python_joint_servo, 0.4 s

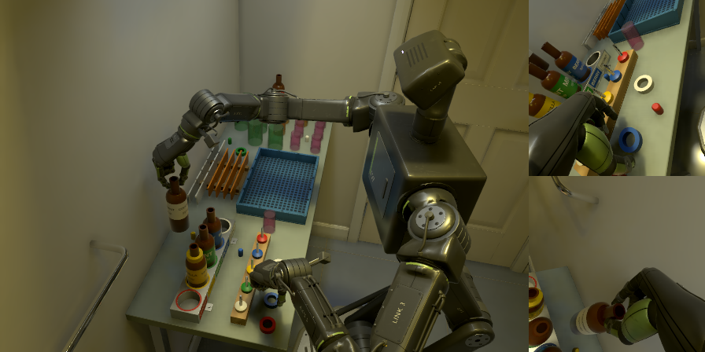R joints 80 21 -58 82 -125 85 -150, 606 -60 281, 1 -1 -100, 94 35 0, 9, tips 15 28 124, 16 60 125, 6 44 64, -10 41 57, -22 41 52. L joints 57 55 -85 126 51 -48 17, 354 103 46, 0 1 -100, -51 86 1, 41, tips 15 -8 124, 15 -85 125, 6 -43 74, -10 -40 66, -21 -39 59. Torso joints 436. Base. Camera 410 800 1021, -3 -77 -64, -100 2 2
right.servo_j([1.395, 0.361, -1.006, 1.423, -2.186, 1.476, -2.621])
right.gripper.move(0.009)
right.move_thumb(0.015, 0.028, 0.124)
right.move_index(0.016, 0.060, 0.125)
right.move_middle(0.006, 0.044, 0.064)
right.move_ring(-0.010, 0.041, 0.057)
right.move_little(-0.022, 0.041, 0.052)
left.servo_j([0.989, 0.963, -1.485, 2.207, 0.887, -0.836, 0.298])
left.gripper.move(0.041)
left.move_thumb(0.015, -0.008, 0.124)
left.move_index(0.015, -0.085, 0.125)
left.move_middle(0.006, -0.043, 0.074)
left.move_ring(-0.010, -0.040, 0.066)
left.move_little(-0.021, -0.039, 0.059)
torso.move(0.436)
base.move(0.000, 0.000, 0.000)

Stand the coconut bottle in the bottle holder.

right.servo_j([1.454, 0.519, -0.911, 1.599, -2.035, 1.616, -2.651])
right.gripper.move(0.000)
right.move_thumb(0.017, 0.045, 0.119)
right.move_index(0.018, 0.044, 0.119)
right.move_middle(0.007, 0.045, 0.062)
right.move_ring(-0.010, 0.044, 0.055)
right.move_little(-0.021, 0.041, 0.052)
left.servo_j([0.994, 0.965, -1.483, 2.212, 0.893, -0.841, 0.300])
left.move_thumb(0.015, -0.009, 0.124)
left.move_middle(0.006, -0.043, 0.075)
torso.move(0.433)
